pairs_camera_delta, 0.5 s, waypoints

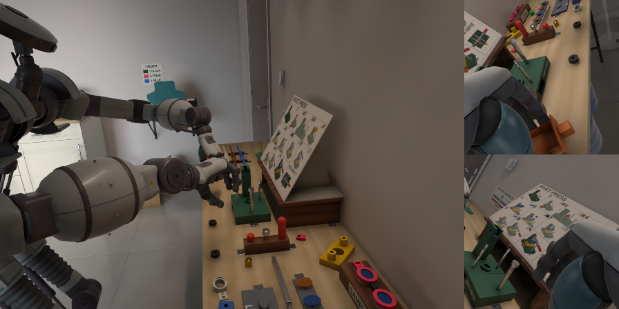R -19 113 953, 39 68 62, 55 -71 44, 40, tips 21 28 153, 34 89 155, 9 88 154. L -86 86 1336, 1 96 29, -59 -23 77, 37, tips 22 -29 153, 34 -86 154, 9 -86 154. Base. Camera 580, -6 -95 -31

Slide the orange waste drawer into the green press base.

R: position x=+1 y=+1 z=+0 rotation rx=+0.1 ry=+0.0 rz=+0.1 grip=-1 thumb thumb_x=+0 thumb_y=+0 thumb_z=+0 index index_x=+0 index_y=+0 index_z=+0 middle middle_x=+0 middle_y=+0 middle_z=+0 | L: position x=+22 y=+72 z=-128 rotation rx=-0.4 ry=+32.4 rz=+17.5 grip=-15 thumb thumb_x=+2 thumb_y=-20 thumb_z=-5 index index_x=-1 index_y=+9 index_z=-3 middle middle_x=-1 middle_y=+9 middle_z=-3 | base forward=+0 left=+0 turn_left=+0.0
